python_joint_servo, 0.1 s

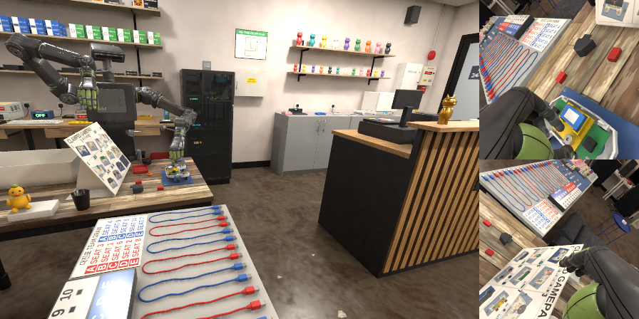R joints 142 24 -114 116 95 -69 87, 425 -44 1106, 0 0 -100, 100 0 0, 96, tips 15 -12 123, 21 106 124, 4 106 125, -13 107 122, -28 104 102. L joints 48 54 -50 87 68 -56 -4, 560 307 822, 0 2 -100, -88 47 1, 9, tips 15 -29 124, 16 -64 125, 7 -43 74, -10 -40 67, -21 -39 60. Torso joints 380. Base. Camera 1747 137 1244, -86 40 -32, 41 91 4
right.servo_j([2.481, 0.422, -1.986, 2.017, 1.665, -1.197, 1.527])
right.gripper.move(0.096)
right.move_thumb(0.015, -0.012, 0.123)
right.move_index(0.021, 0.106, 0.124)
right.move_middle(0.004, 0.106, 0.125)
right.move_ring(-0.013, 0.107, 0.122)
right.move_little(-0.028, 0.104, 0.102)
left.servo_j([0.839, 0.939, -0.869, 1.519, 1.182, -0.980, -0.077])
left.gripper.move(0.009)
left.move_thumb(0.015, -0.029, 0.124)
left.move_index(0.016, -0.064, 0.125)
left.move_middle(0.007, -0.043, 0.074)
left.move_ring(-0.010, -0.040, 0.067)
left.move_little(-0.021, -0.039, 0.060)
torso.move(0.380)
base.move(0.000, 0.000, 0.000)

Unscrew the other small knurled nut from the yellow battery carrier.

left.servo_j([0.839, 0.932, -0.864, 1.500, 1.200, -0.978, -0.083])
left.gripper.move(0.010)
left.move_index(0.015, -0.065, 0.125)
